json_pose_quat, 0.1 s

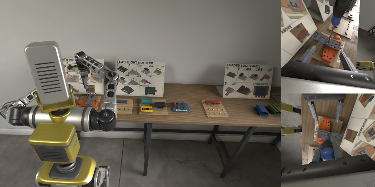R 498 30 190, 0 0 -100, 90 44 0, 29. L 477 104 87, 23 -79 -57, -96 -28 0, 80. Base. Camera -571 -389 916, 80 0 -60, 3 -100 4
{"right": {"position": [0.498, 0.030, 0.190], "rotation": [0.000, -0.530, -0.848, 0.000], "gripper": 0.029}, "left": {"position": [0.477, 0.104, 0.087], "rotation": [0.278, 0.708, -0.533, 0.371], "gripper": 0.080}, "base": [0.000, 0.000, 0.000]}

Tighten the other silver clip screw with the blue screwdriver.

{"right": {"position": [0.499, 0.031, 0.191], "rotation": [0.000, -0.305, -0.952, 0.000], "gripper": 0.020}}
